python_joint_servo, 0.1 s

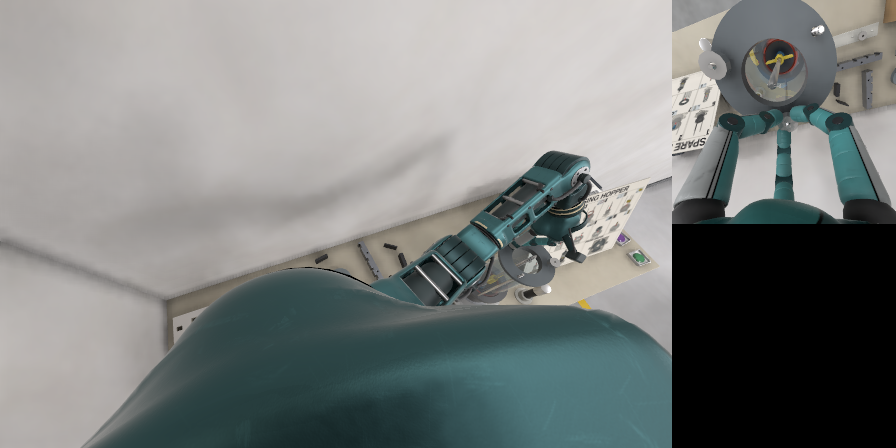R joints 73 48 66 -35 -93 -125, 184 -558 1102, 0 0 -100, 73 68 0, 16, tips 0 -10 150, 15 9 151, -18 10 152. Torso joints 825. Base. Head -20 62. Camera 89 -23 1701, 44 -16 -88, -34 -94 0
arm.servo_j([1.272, 0.845, 1.144, -0.616, -1.623, -2.176])
arm.gripper.move(0.016)
arm.move_thumb(0.000, -0.010, 0.150)
arm.move_index(0.015, 0.009, 0.151)
arm.move_middle(-0.018, 0.010, 0.152)
torso.move(0.825)
base.move(0.000, 0.000, 0.000)
head.move(-0.349, 1.081)

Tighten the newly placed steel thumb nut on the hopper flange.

arm.servo_j([1.251, 0.946, 0.929, -0.712, -1.750, -1.828])
arm.gripper.move(0.021)
arm.move_thumb(0.000, 0.010, 0.136)
arm.move_index(-0.020, -0.010, 0.122)
arm.move_middle(0.019, -0.011, 0.122)
